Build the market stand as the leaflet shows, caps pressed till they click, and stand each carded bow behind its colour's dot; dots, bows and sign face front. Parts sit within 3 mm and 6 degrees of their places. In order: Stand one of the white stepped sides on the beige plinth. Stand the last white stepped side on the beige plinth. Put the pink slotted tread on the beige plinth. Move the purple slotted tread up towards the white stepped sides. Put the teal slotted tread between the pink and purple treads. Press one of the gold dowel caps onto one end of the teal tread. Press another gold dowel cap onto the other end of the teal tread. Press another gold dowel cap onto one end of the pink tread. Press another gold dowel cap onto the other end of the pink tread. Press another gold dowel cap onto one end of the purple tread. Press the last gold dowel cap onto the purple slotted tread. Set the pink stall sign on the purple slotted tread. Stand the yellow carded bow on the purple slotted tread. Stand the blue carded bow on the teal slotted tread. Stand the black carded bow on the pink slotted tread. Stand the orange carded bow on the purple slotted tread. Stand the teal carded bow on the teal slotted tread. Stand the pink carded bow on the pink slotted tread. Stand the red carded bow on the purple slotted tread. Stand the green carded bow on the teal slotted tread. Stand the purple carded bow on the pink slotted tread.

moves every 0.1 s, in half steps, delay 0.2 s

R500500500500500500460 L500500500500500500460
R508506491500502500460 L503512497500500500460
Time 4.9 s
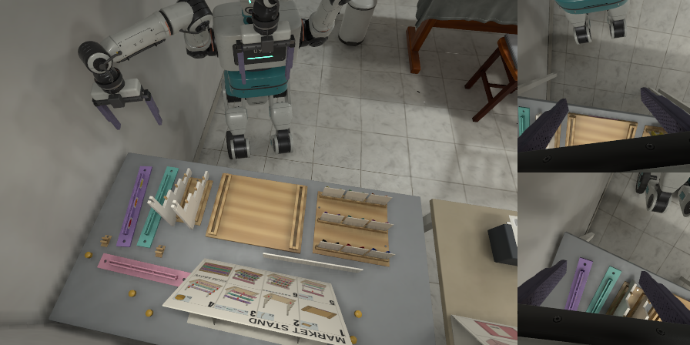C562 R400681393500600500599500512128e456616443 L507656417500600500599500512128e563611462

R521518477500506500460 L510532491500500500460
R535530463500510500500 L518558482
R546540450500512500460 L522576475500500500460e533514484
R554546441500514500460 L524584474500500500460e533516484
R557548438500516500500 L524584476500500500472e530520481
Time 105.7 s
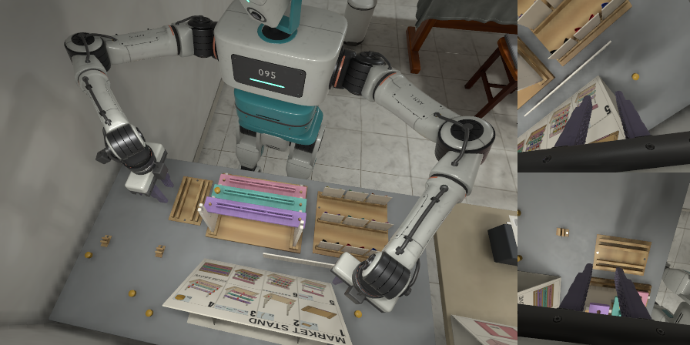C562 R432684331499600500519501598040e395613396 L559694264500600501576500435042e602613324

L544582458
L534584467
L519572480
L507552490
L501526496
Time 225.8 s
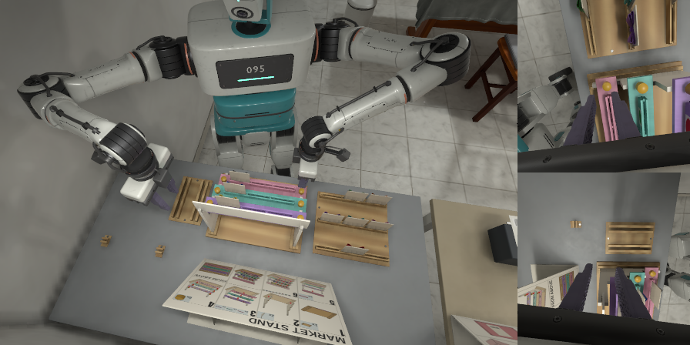C562 R441668319499600501532500595040e381614361 L539701347500600500482500402028e603601371

L608512484e570552570
L608512484
L608512484e543540563
L606510484e536536560
L606510484
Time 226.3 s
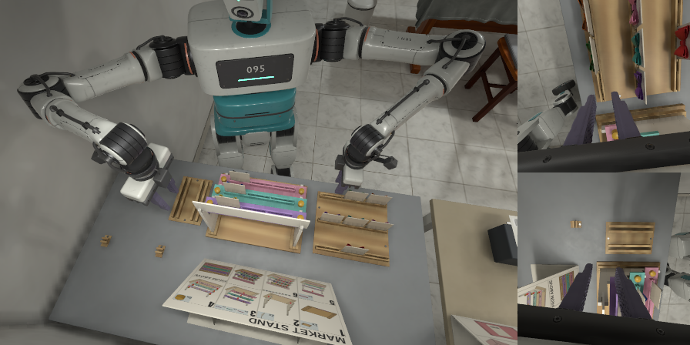C562 R441668319499600501532500595040e381614361 L570704343499600500482500402028e624613390

L602510486
L592510486
L570508489
L546504493
L522502496
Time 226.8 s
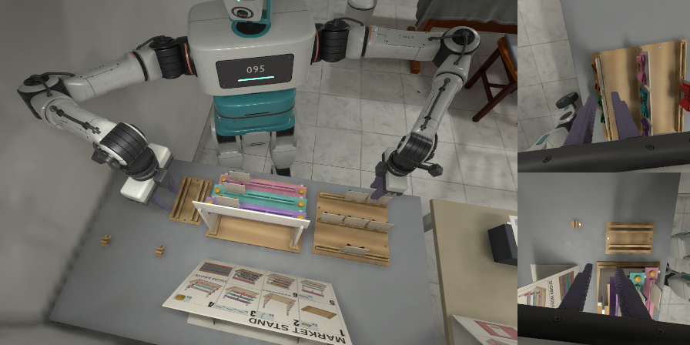C562 R441668319499600501532500595040e381614361 L598707339499600500482500402028e631621404

L506500498
hold
hold
L500518500
L498536501
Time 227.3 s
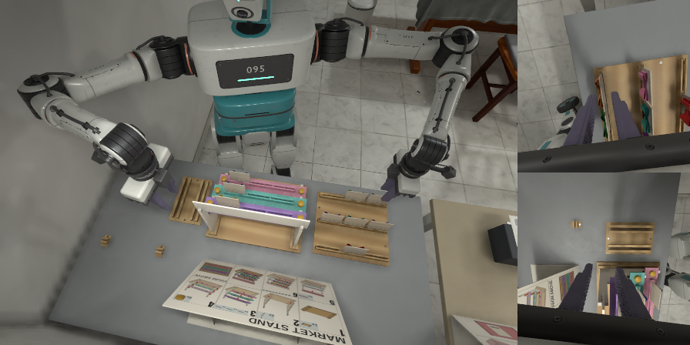C562 R441668319499600501532500595040e381614361 L604707338500600500482500402028e631622405

L501540502
L500534500
L500520500
L500506500499500498500
hold
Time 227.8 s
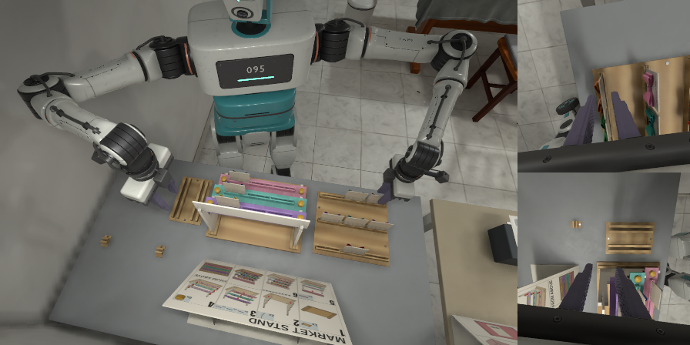C562 R441668319499600501532500595040e381614361 L604715338500600500482500402028e631624404

L500500500500500500472
L500500500
hold
hold
hold
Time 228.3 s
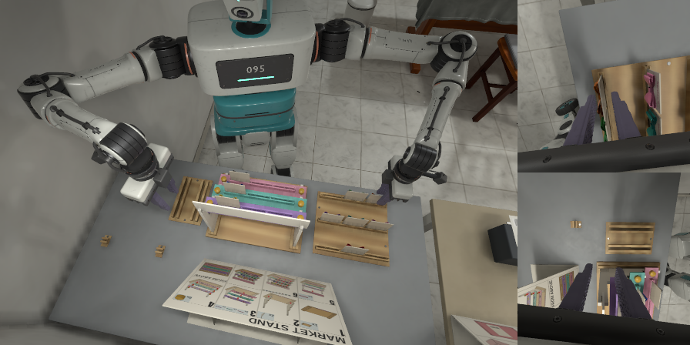C562 R441668319499600501532500595040e381614361 L604716338500600500482500402028e631624403

hold
L500496500
L500476500
L500450500
L500424500
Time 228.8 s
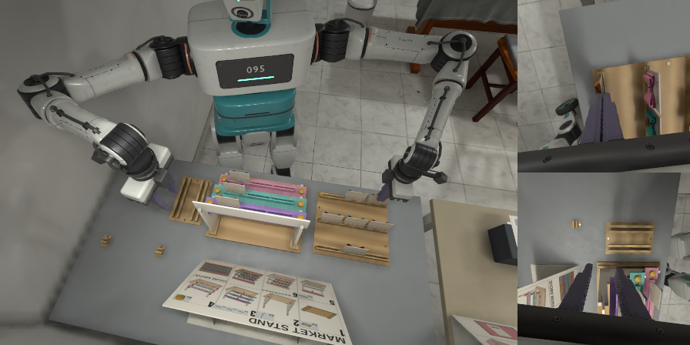C562 R441668319499600501532500595040e381614361 L604715338500600500482500402001e631624403

L496406499
L482404497
L463412496
L437432491
L413452485
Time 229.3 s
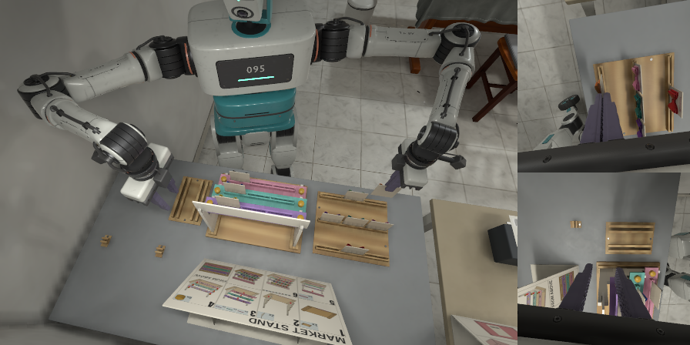C562 R441668319499600501532500595040e381614361 L602692337500600499482500402001e632620407

L401466482e470462440
L399472483e463462436
L399474483e459466437
L398474483e455470436
L397474481e449468438
